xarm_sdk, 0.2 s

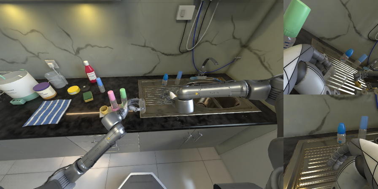R 606 -156 942, 31 54 -78, 91 -40 9, 51, tips 13 17 134, 25 84 136, 7 84 135, -11 43 71. L 550 -15 956, 19 -93 -31, -98 -20 1, 33, tips 15 -26 133, 25 -75 135, 7 -76 135, -12 -75 131. Camera 136 -3 1466, 71 -2 -70, -3 -100 0
right.set_servo_cartesian([605.9, -155.9, 941.6, 173.7, -38.3, 70.0])
right.set_gripper_position(415)
right.move_thumb(13.1, 17.3, 133.9)
right.move_index(25.4, 84.2, 135.6)
right.move_middle(7.3, 84.0, 134.8)
right.move_ring(-10.6, 43.1, 70.8)
left.set_servo_cartesian([549.7, -15.3, 956.3, 178.7, -72.2, -77.3])
left.set_gripper_position(273)
left.move_thumb(14.6, -26.0, 133.4)
left.move_index(25.3, -74.8, 134.9)
left.move_middle(6.6, -76.2, 134.6)
left.move_ring(-11.7, -75.0, 130.8)

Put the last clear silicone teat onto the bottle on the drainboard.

right.set_servo_cartesian([637.1, -197.9, 931.1, 172.2, -36.1, 70.4])
right.set_gripper_position(418)
right.move_thumb(13.2, 17.6, 133.9)
right.move_index(25.4, 84.4, 135.6)
right.move_middle(7.2, 84.0, 134.8)
right.move_ring(-10.6, 43.1, 70.9)
left.set_servo_cartesian([550.0, -15.4, 956.6, 178.6, -72.2, -77.3])
left.set_gripper_position(154)
left.move_thumb(18.5, -65.2, 117.4)
left.move_index(22.9, -52.3, 127.9)
left.move_middle(6.1, -63.5, 130.6)
left.move_ring(-11.6, -68.7, 129.1)
